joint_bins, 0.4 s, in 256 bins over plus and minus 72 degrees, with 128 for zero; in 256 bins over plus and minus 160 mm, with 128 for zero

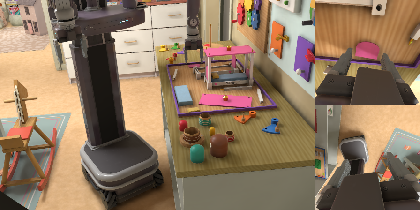R joints 15 13 22 127 0 18 -15, 323 -257 254, 0 0 -100, 0 -100 0, 94. L joints 59 47 42 94 -1 -4 -91, 215 443 38, 0 1 -100, -55 -83 -1, 74. Torso joints 776. Base. Camera 1629 -624 667, -77 44 -45, 53 85 -7

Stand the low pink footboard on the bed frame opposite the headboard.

128 128 128 128 128 128 128 255 128 130 128 126 132 129 124 199 128 128 128 128
